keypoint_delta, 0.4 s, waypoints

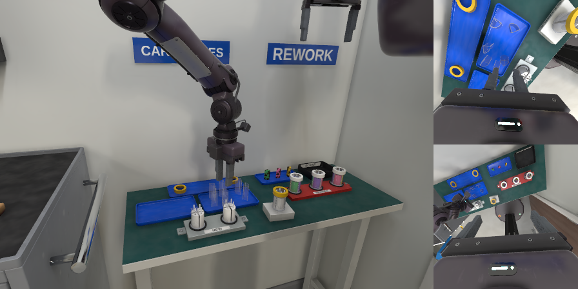R 286 -57 683, 0 100 0, 100 0 8, 110. L 28 337 626, 0 100 0, 64 0 -77, 32. Base. Camera 439, 1 34 94, 100 -2 0

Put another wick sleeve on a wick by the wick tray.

R500500500500500500500500500 L510525514498500498501500500 B500500500
